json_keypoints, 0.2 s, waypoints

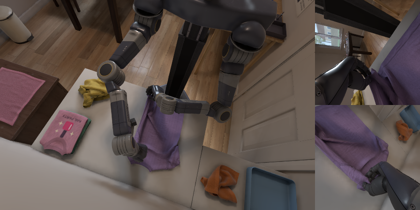R 593 -61 846, 11 -41 -90, -22 88 -43, 3, tips 17 40 123, 21 58 125, 4 57 125, -12 53 122, -27 55 109. L 280 -98 845, 8 -55 -83, 99 14 0, 1, tips 16 -41 123, 21 -57 125, 4 -58 125, -12 -53 121, -28 -55 109. Base. Camera 657 34 1615, -41 -9 -91, -37 92 7
{"right": {"points": [579.9, -11.6, 954.3, 595.5, -71.2, 850.7, 590.4, -51.2, 840.9], "thumb": [17.0, 39.8, 122.8], "index": [20.9, 57.7, 124.9], "middle": [4.0, 57.3, 124.7], "ring": [-12.0, 53.0, 121.7], "little": [-27.4, 54.9, 108.8]}, "left": {"points": [270.1, -32.4, 944.7, 290.2, -96.5, 844.6, 269.2, -99.5, 844.6], "thumb": [15.8, -41.2, 122.9], "index": [20.8, -57.0, 124.7], "middle": [4.4, -57.7, 124.6], "ring": [-12.1, -53.3, 121.3], "little": [-27.6, -54.6, 108.9]}, "base": [0.0, 0.0, 0.000]}

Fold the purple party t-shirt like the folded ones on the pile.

{"right": {"points": [576.4, -1.1, 946.5, 594.6, -62.0, 844.2, 589.6, -44.9, 835.1], "thumb": [16.4, 45.9, 120.7], "index": [20.3, 53.2, 123.4], "middle": [4.1, 56.5, 123.5], "ring": [-12.1, 52.9, 121.7], "little": [-27.4, 54.8, 108.8]}, "left": {"points": [267.4, -15.6, 934.6, 286.6, -86.7, 839.3, 266.5, -89.3, 839.3], "thumb": [15.9, -47.3, 120.8], "index": [20.5, -52.3, 122.9], "middle": [4.4, -56.3, 124.0], "ring": [-12.1, -53.9, 121.3], "little": [-27.7, -55.1, 109.0]}, "base": [0.0, -0.1, 0.001]}
